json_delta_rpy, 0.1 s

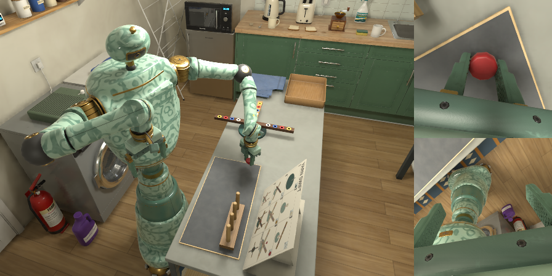R 371 -226 442, 0 0 -100, 0 -100 0, 110. L 398 321 65, -1 2 -100, 97 -24 -1, 34. Base. Camera 994 -567 1127, -54 54 -65, 72 69 -3

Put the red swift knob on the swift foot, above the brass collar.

{"left": {"position": {"x": -6.5, "y": 18.6, "z": 10.3}, "rotation": {"roll": 0.3, "pitch": 0.0, "yaw": 3.6}, "grip": 0.22}}
